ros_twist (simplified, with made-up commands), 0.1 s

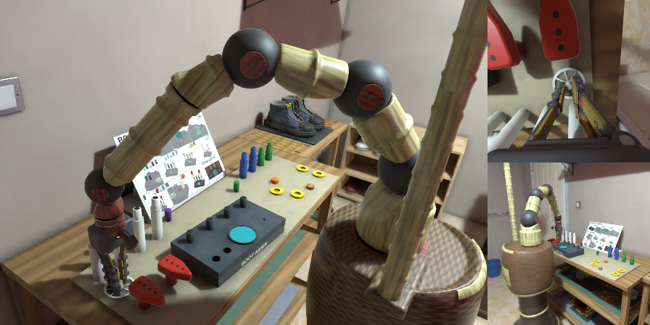R 549 423 37, -1 -1 -100, 3 100 -1, 14. Camera -85 816 741, 51 -73 -45, -80 -60 6

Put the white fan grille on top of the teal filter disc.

twist: {linear: {x: 0.001, y: -0.001, z: 0.015}, angular: {x: 0.00, y: 0.00, z: 0.00}}
gripper: {position: 0.007}
